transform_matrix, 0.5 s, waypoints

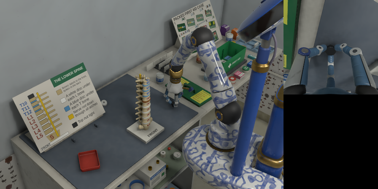R 423 -209 834, -1 1 -100, 34 94 0, 25, tips 0 -21 146, 18 10 146, -18 10 146. Base. Camera -268 1214 2102, 43 -67 -61, -85 -53 -1
matrix: -0.942 0.335 -0.005 0.423 0.335 0.942 0.005 -0.209 0.007 0.003 -1.000 0.834; gripper: 0.025; thumb: 0.000 -0.021 0.146; index: 0.018 0.010 0.146; middle: -0.018 0.010 0.146
base: 0.000 0.000 0.000

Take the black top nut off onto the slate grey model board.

matrix: -0.942 0.335 -0.008 0.423 0.335 0.942 0.004 -0.208 0.009 0.001 -1.000 0.832; gripper: 0.027; thumb: 0.000 -0.022 0.146; index: 0.019 0.011 0.146; middle: -0.019 0.011 0.146
